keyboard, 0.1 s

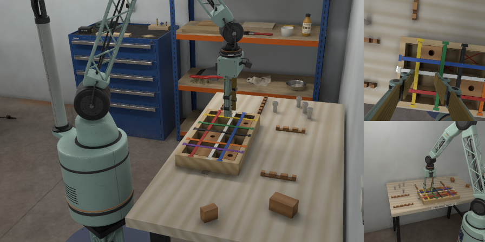R 180 732 1622, 0 100 1, -36 1 -93, 59. Base. Camera 1682, -2 44 90, 100 4 0

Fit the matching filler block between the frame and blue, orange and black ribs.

> d5 s26 e1
